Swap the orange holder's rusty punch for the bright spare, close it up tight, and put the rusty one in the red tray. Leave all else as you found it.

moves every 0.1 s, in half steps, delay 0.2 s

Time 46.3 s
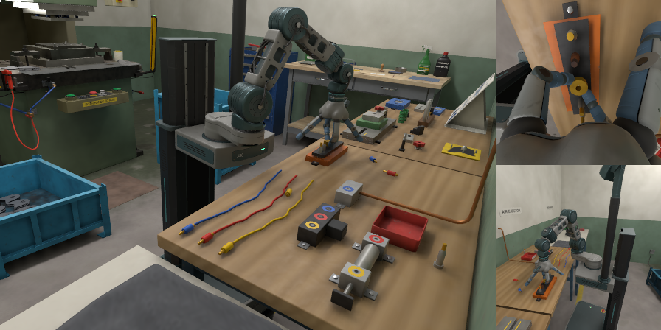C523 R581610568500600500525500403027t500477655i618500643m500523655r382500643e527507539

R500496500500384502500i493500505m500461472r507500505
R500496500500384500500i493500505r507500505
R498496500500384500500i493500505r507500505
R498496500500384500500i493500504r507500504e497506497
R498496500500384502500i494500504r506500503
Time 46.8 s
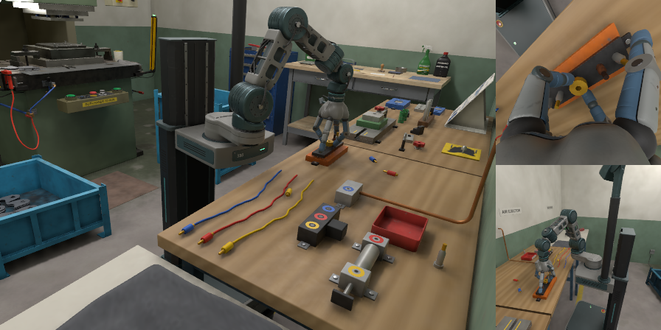C523 R581610567500600500596499473026t500477655i608500650m500523655r392500650e527507539

R498496500500392500500t500519490i497500502m500469481r503500501
R498498500500434500500t500506497i502500499m500489495r498500499
Rt500499500i504500498m500501500r496500498
R498498500500500502500t500497500m500503500
R498498500500512502500t500495500m500504500
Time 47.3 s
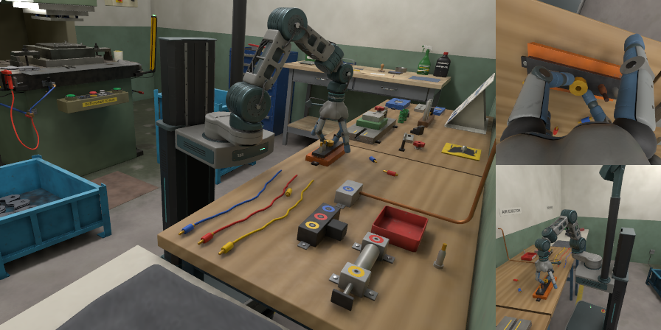C523 R581610568501600500590499543029t500476655i606500652m500524656r394500652e526507539

R500500500500550500500t500491501i506500496m500508500r491500494
R500500498500592500500t500492502i506500496m500509501r487500491
R500500500500612500500t500494502i512500490r487500490
R500500500500616500500r490500492
R500500500500616500500i509500493m500502501
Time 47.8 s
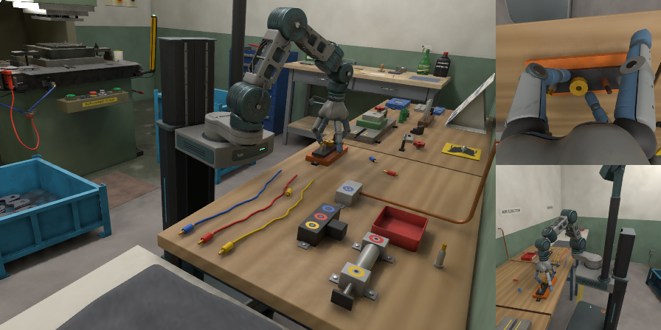C523 R581610568500600500599500489049t500466657i614500647m500534656r382500644e526507539

R500500498500616500500t500504500i506500494m500497501r496500496
R500500500500614500500
R500500500500614500500t500504500m500496500e500508498
R500500500500616500500m500496499
R498498499500608500500t500509497i498500502m500485495r502500502
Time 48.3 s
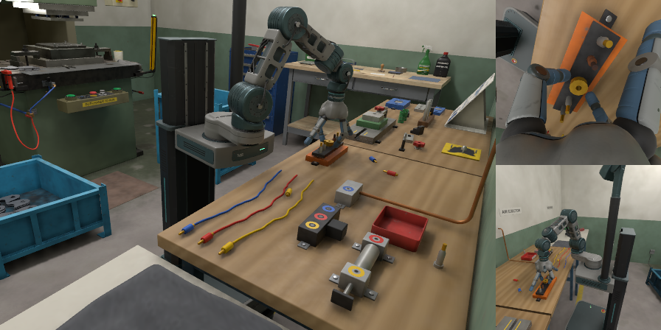C523 R581610568500600500540500408044t500469657i624500639m500532657r376500638e526507539

R500498500500568500500t500503499i499500500m500494498r501500500
R500500500500526500500t500509497i497500502m500487495r503500503
Rt500496502i501500499m500506503r499500499
Rt500495502i502500498m500508503
Rt500494502m500509503
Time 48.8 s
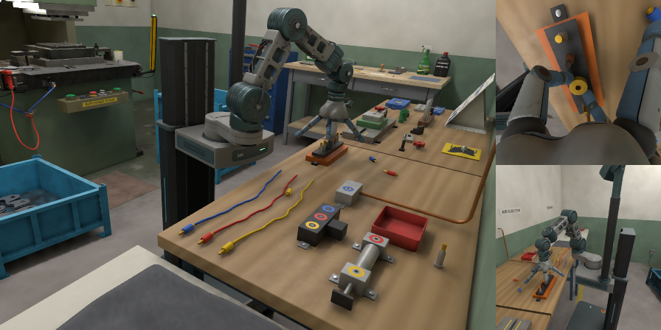C523 R581610567500600500489500401029t500475656i622500640m500523655r378500640e526507539

R500500500t500491501m500510501
Rt500494500m500506500
Rt500501500m500499500
Rm500496500
hold
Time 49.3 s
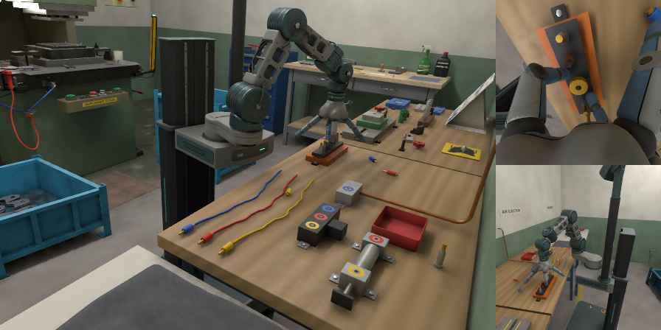C523 R581610568500600500490500401050t500466658i624500638m500535658r376500638e526507539

hold
Rt500505500m500495500
R500500500500498500500t500505500m500495500
R500500500500496500500t500505500m500495500
R500500500500494500500t500501499m500498499
R500500500500470500500t500507497i497500502m500489496r501500501
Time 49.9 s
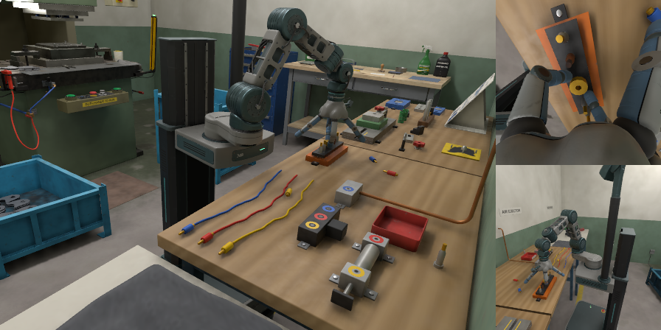C523 R581610568500600500491500400035t500474658i624500638m500527658r376500638e526507539

R500500500500428500500t500502500i501500500m500497500r500500499
R500500500500398500500t500507498i498500502m500490496r501500501
R500498500500386500500t500514493i496500504m500479489r505500504
R500500500500384500500t500518490i493500506m500472484r507500506
R500500500500384500500t500515492i493500506m500476487
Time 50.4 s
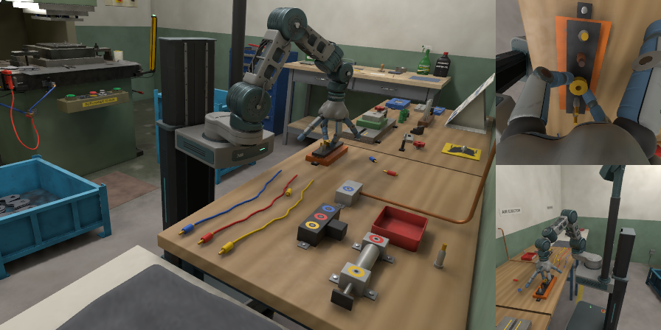C523 R581610568500600500544500410027t500477657i623500639m500523657r377500639e526507539

R500498500500384500500t500514494i493500505r507500505
R500498500500384500500i493500505m500477488r507500505
R500498500500386500500i493500505r507500505
R500498500500386500500i493500505r507500505
R498498500500410500500t500507497i498500501m500488495r502500501
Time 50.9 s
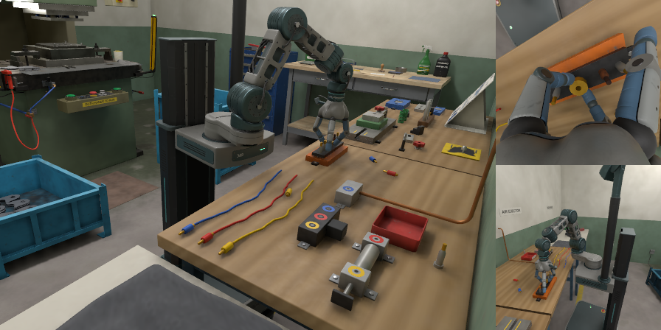C523 R581610568500600500600500494026t500478656i613500647m500523656r387500647e526507539

R498498500498456500500t500500499i504500497m500499500r496500497
R498500500498492500500t500498500m500502500
Rt500496500m500504500
R500500500500530500500t500490500i504500497m500510499r496500497
R500500500500572500500t500489501i507500495m500512500r493500495
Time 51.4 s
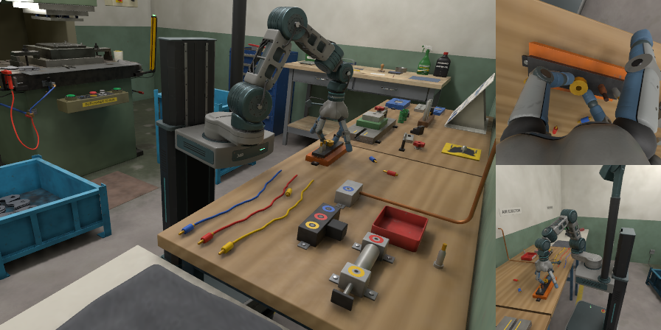C523 R581609568500600500591500542030t500476656i612500647m500525657r387500647e526507539

R500500500500604500500t500492501i508500493m500508500r492500494
R500500500500614500500i507500494r493500494e497506497
R500500500502616500500i505500496r496500496
R500500498502616500500i503500497r497500497
R500498500500616500500t500505500i502500498m500496500
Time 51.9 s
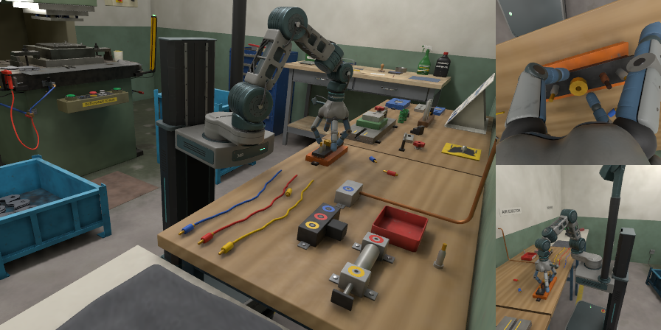C523 R581610568500600500595500469052t500465657i621500641m500536657r378500640e526507539

R500500500500616500500
R498500500500614500500t500505500
R500500498500614500500t500501500m500499500
R500498500500590500500t500508497i499500501m500489496r502500502
Rt500504500i500500499m500496500r499500500
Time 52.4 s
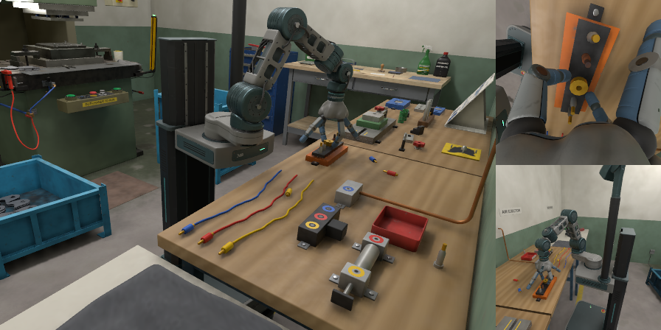C523 R581610568500600500520500402043t500470657i624500638m500532657r376500638e526507539

R500500500t500503501
R500500500500496500500t500496501i501500499m500500502
R500500500500470500500m500498501
R500500500500428500500m500497501
R500500500500396500500t500502499m500498499
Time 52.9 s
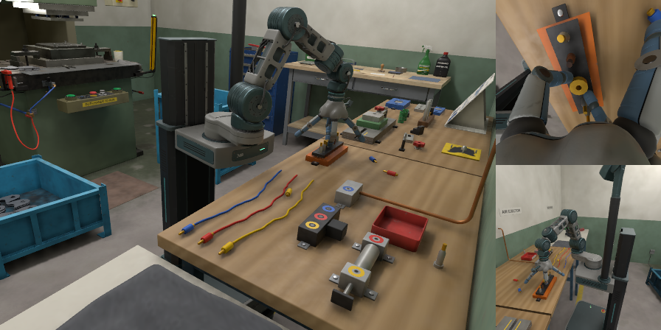C523 R581609568500600500494500400036t500472657i624500638m500527657r376500638e526507539

R500500500500386500500t500515494i496500504m500480490r503500502
R500500500500384500500t500503500i499500500m500498500r501500500
R500500500500384500500t500497502m500501501
R500498502500384500500t500508497i499500500m500483492r502500502
R500500500500384500500t500521489i496500504m500466479
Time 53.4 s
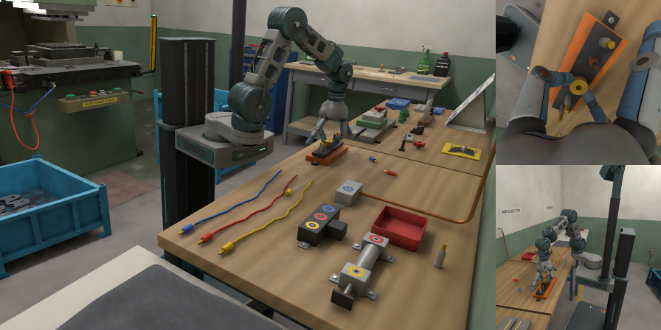C523 R581609567500600500577500436030t500475656i623500639m500524657r377500639e526507539

R499500502500384500500t500525485i493500506m500460472r505500504e497508497
R499498502500384500500t500522487i493500505m500464475r507500505
R499498502500410500500t500511495i499500501m500480490r502500502
R497498505500456502500t500499501i504500496m500501500r497500497
R497498503500492502500t500497501m500503500
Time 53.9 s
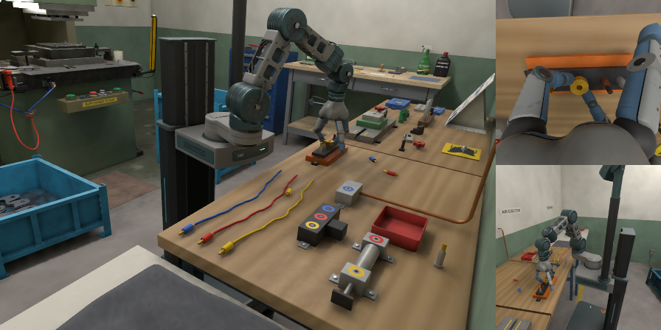C523 R581610567501600500594499533026t500477655i616500645m500522656r383500643e526507538

R497498503500504500500t500496500m500504500r497500497
R499500502498530500500t500490500i502500498m500509500r498500498
R498500500498572500500t500490501i502500498m500511500r499500500
R500500498500604500500t500494501m500508500
R500500500502614500500t500498501r499500499
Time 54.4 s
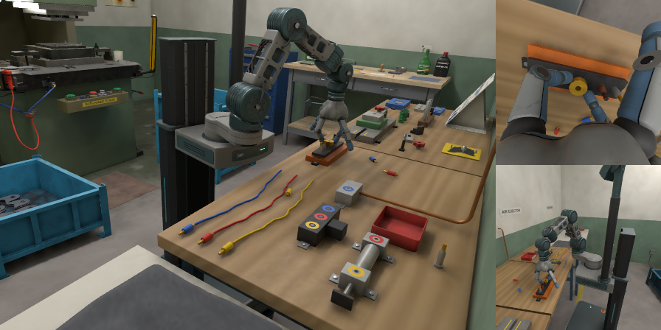C523 R581609568500600500596500529042t500469656i621500640m500530657r379500640e526507539

R500500500500616500500m500500501r498500498
R500500500500616500500
R500498500500616500500t500504500i502500499m500496500
R500498498500616500500m500495500
R500500498500614500500t500504500m500495500
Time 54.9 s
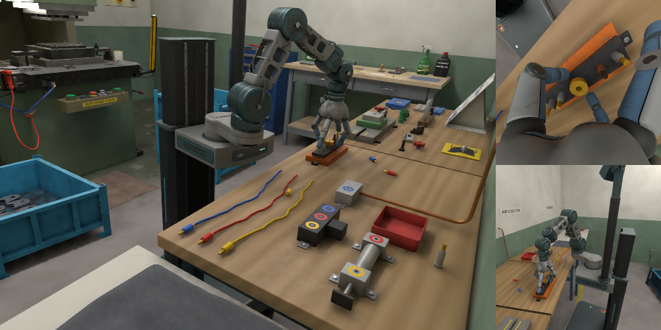C523 R581609568500600500574500433051t500465657i623500639m500535658r377500638e526507539

R500500500500614500500t500502499i499500501m500495498r500500501
R500500500500590500500t500510496i497500503m500483493r503500503
R500500500500546500500t500503499i499500501m500494498r501500501
Rt500508497i497500503m500487495r505500504
Rt500506498i493500506m500489496r507500505
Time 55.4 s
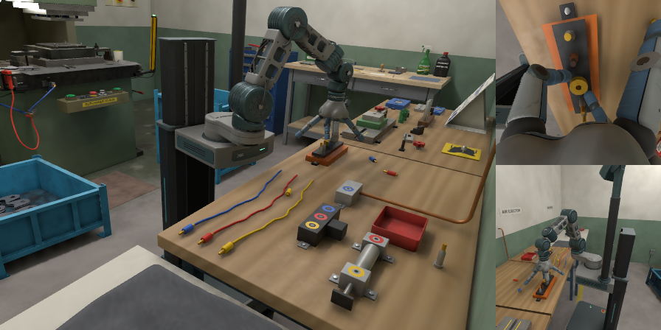C523 R581609568500600500491500400031t500474655i623500639m500524654r377500639e527506539

Rt500503499m500494498r507500505
Rt500502500i496500504m500496499r504500503
Rt500501500i502500498m500499499r498500499
Rt500499500i505500496m500500499r495500497
Rt500500499
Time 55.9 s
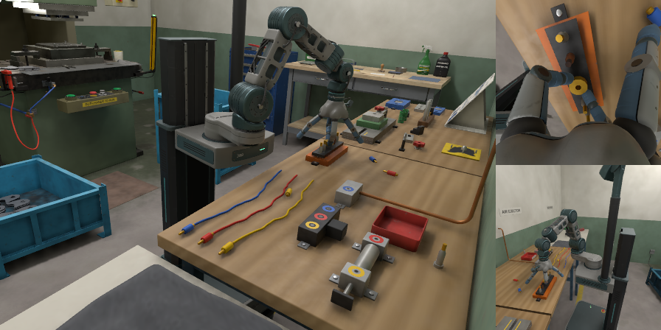C523 R581609567500600500490500401029t500475655i617500644m500523655r384500644e527506539

Rt500500501i505500496m500498500r495500495
R500500500500498500500t500512495i501500499m500480491r500500499
Rt500523488i496500503m500465478r503500502
R500500500500496500500t500525485i493500506m500462473r507500505
R500500500500488500500i493500505m500462473r507500505
R500498500500450500500t500524486i493500505r507500505
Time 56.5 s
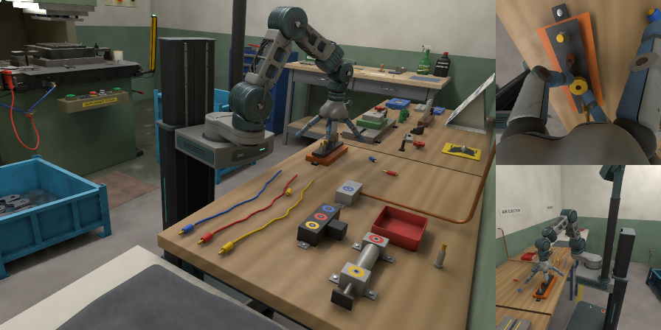C523 R581609567500600500491500400025t500477654i620500642m500522654r381500642e527507539

R500498500502410500500i493500505r507500505
R500498500502388500500i493500505r507500505e497506495
R500498502500384500500i493500505r507500505
R499498502500384500500i493500504r507500504
R499498502500384500500r508500504
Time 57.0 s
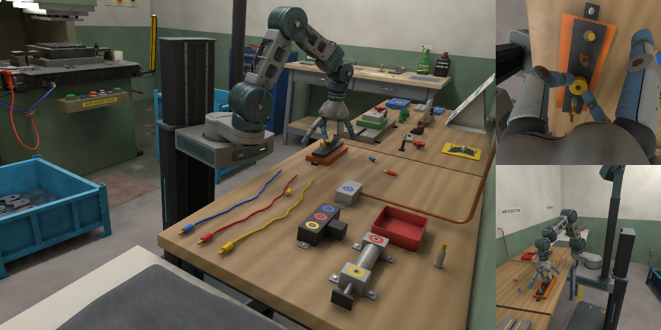C523 R581609567500600500554500416025t500477654i609500650m500521654r391500649e526507539

R498498500500384500500i496500502r508500504
R498498500500384500500i495500502r506500503
R498498500500384500500i495500502
R496498501500392500500i495500502
R496494501499432502500
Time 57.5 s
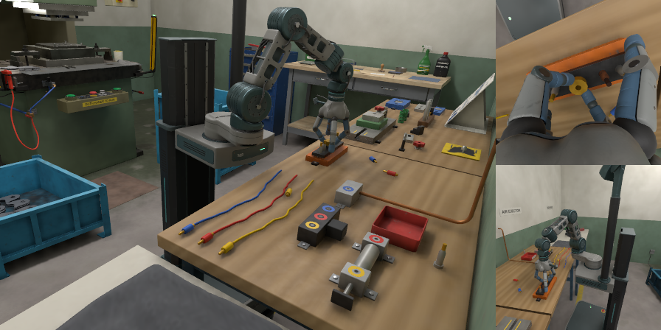C523 R581609567500600500600499504025t500477654i601500654m500521654r401500655e526507539

R496490501499474502500
R496486501
R498488499
R502494500
hold
